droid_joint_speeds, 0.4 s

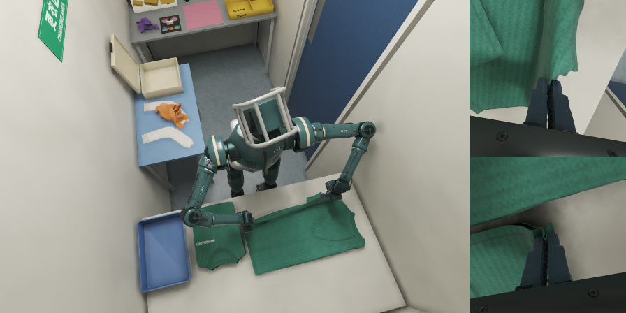R joints 83 35 -121 111 -110 60 -6, 359 -139 54, 0 0 -100, -100 1 0, 4. L joints 79 85 -105 123 75 -69 -50, 314 369 126, -1 0 -100, -100 0 1, 4. Torso joints 485. Base. Camera 532 -202 1505, -39 6 -92, 22 97 -3

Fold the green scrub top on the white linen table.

[0.03, -0.01, 0.04, -0.08, 0.10, 0.02, -0.11, 0.94, 0.11, -0.30, 0.09, -0.36, 0.21, -0.11, -0.11, 0.94, 0.001, 0.000, 0.000, 0.000]
